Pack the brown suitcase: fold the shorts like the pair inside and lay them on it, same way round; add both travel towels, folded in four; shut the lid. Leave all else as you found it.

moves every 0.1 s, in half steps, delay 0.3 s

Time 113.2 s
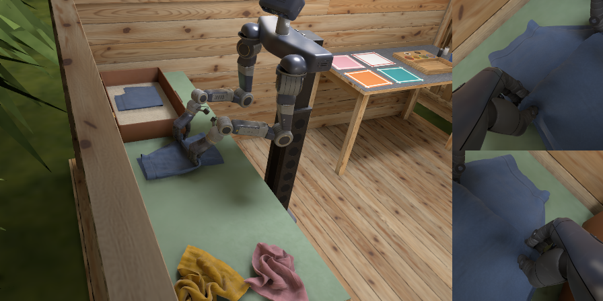C535 R469780667505599491421498439000t522547619i521564627m505559626r488553620l472556609e545750735 L488780626497599510597501524000t521455621i520437627m504443626r487448622l472448609e589749642

R502472500l500499500 L502472500t500466478i497533485r500502499e494498433
R500472500 L500472500e490496437
R500472500r500498500l500499500 L500474500r500502499e488494443
R500478502 L500478500l501501500e488496457
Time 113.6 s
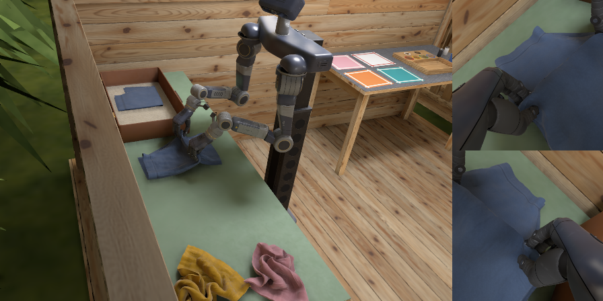C535 R468774667506599491421499439000t522547619i521564627m504559626r488553619l473554609e540749738 L488774626497599510597501524000t522455621i522438627m505443626r487449623l472448609e588750631

R500486502 L500484500
R502492500t500530481r500497499 L502492500t501465478
L502496500
hold
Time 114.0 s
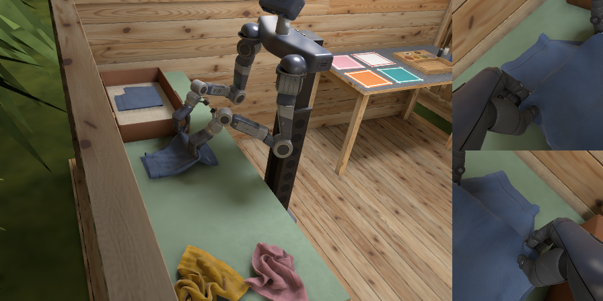C535 R468769667506599491421499439000t522547619i521564627m505559626r488552620l472553609e535748740 L487769626497599510597501524000t521455621i521438627m502444626r487450622l472449609e586749619

Li498533485
Rr501498500 Lr500502500
hold
L502500498i498534484m503515492
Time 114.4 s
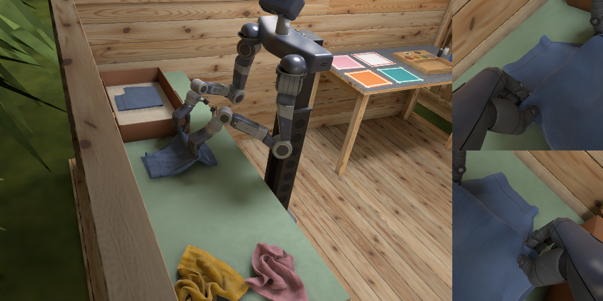C535 R468768666506599491421499439000t522547619i521564627m505559626r488550620l472553609e534748740 L487768626497599510597501524000t522455622i521438627m502444626r487451622l473449609e585748618

Rr500498499 L504502496
hold
Rr500498499
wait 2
R500490502 L500490500
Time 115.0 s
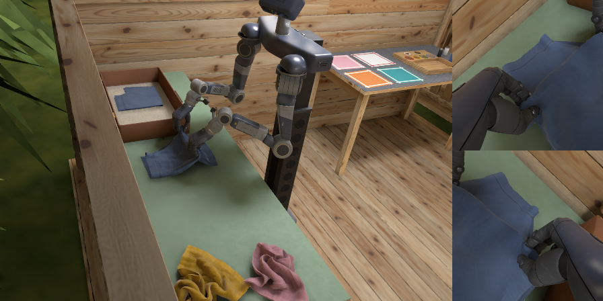C535 R468768666506599491421499439000t522547619i521564627m505559626r488549620l472553609e534748740 L487768625497599510597501524000t523455622i521438627m506444626r487452622l473449609e586749619

R498480500 L498480500
R496468500500502502500 L494468497
R494458497 L490460497
R492454497e446482515 L490454497
R492454497e446480513 L490454497
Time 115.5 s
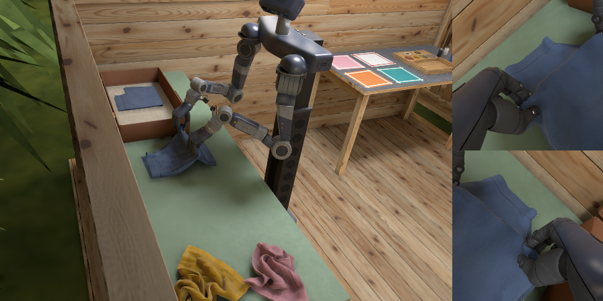C535 R467764666505599491421498439000t522547619i521564627m505559626r488548620l472553609e531747741 L486764625497599510597501524000t523455622i521438627m506444626r487452622l473449609e583747613

R492456499500500502500e451482507 L490454497500500502500
R492456499 L488454497
R492454497 L488456495
R490454497 L488456495
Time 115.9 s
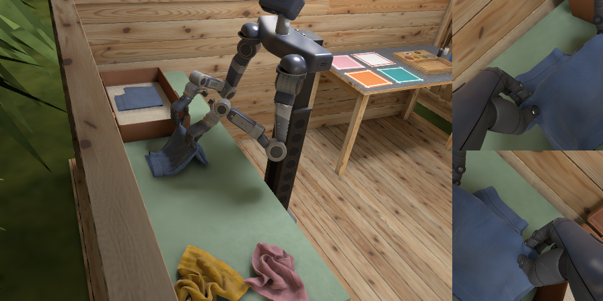C535 R465754666504599491420498439000t522547619i521564627m505559626r488548620l472553609e520744743 L484754624496599510597501524000t523455622i521438627m506444626r487452622l473449609e575743603

R490456497 L488456495
R490456497m500484492 L488454495
R490456497 L488454495e463470470
R488456497 L488456495e463468472
